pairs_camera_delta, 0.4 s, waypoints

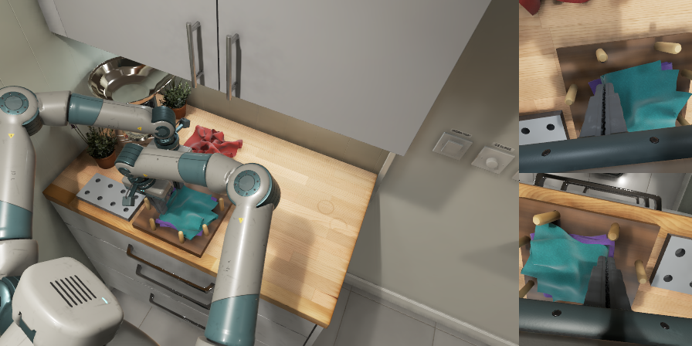R -299 110 1185, 7 55 83, -93 -28 26, 2. L -260 35 1245, 1 66 75, 93 27 -25, 2. Base. Camera 1092, 6 -61 -79

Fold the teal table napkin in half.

R: position x=+41 y=-8 z=-46 rotation rx=+4.3 ry=-0.7 rz=+0.2 grip=+1 | L: position x=+41 y=-8 z=-46 rotation rx=+4.7 ry=-0.4 rz=+0.7 grip=+3 | base forward=+0 left=+0 turn_left=+0.0
